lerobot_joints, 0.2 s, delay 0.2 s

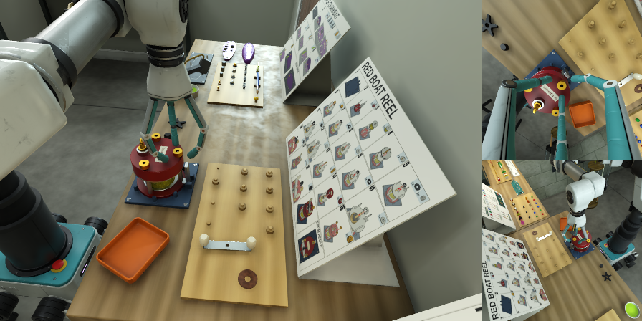R joints 100 28 -84 118 96 -95 160, 512 -5 110, 0 0 -100, 33 -94 0, 46, tips 0 -30 199, 26 14 200, -25 15 200. Torso joints 259. Base. Camera 662 -470 530, -2 73 -68, 99 8 6
{"j1.pos": 100.0, "j2.pos": 28.3, "j3.pos": -84.4, "j4.pos": 117.7, "j5.pos": 95.7, "j6.pos": -95.1, "j7.pos": 160.3, "grip.pos": 26, "thumb_x.pos": 0.0, "thumb_y.pos": -29.5, "thumb_z.pos": 199.3, "index_x.pos": 25.8, "index_y.pos": 14.2, "index_z.pos": 199.6, "middle_x.pos": -25.1, "middle_y.pos": 14.9, "middle_z.pos": 199.8, "t1.pos": 258.9, "forward.pos": 0.0, "left.pos": 0.0, "turn_left.pos": 0.0}

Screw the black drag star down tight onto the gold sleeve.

{"j1.pos": 102.4, "j2.pos": 27.1, "j3.pos": -82.2, "j4.pos": 116.4, "j5.pos": 98.9, "j6.pos": -97.5, "j7.pos": 155.7, "grip.pos": 26, "thumb_x.pos": 0.0, "thumb_y.pos": -29.6, "thumb_z.pos": 199.3, "index_x.pos": 26.1, "index_y.pos": 14.1, "index_z.pos": 199.6, "middle_x.pos": -24.9, "middle_y.pos": 15.4, "middle_z.pos": 199.8, "t1.pos": 259.0, "forward.pos": 0.0, "left.pos": 0.1, "turn_left.pos": 0.0}
